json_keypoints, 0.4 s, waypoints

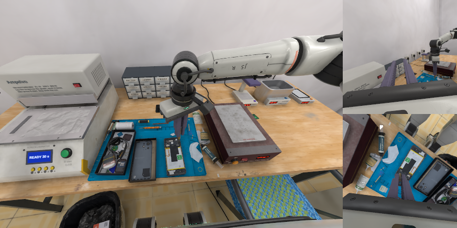R 410 -62 104, 0 0 -100, -41 91 0, 9. L 377 344 355, 73 -68 1, -68 -73 0, 24. Base. Head -5 46. Camera 151 -7 480, 69 -6 -72, -9 -100 0
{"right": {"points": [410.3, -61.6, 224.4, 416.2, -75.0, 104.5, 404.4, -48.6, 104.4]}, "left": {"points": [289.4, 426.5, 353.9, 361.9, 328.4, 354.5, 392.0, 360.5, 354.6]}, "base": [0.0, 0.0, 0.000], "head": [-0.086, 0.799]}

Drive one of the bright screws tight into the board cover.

{"right": {"points": [410.1, -63.6, 220.4, 414.3, -72.9, 100.5, 406.0, -54.7, 100.4]}, "left": {"points": [289.5, 426.5, 353.6, 362.1, 328.4, 354.2, 392.2, 360.5, 354.3]}, "base": [-0.1, 0.0, 0.000]}
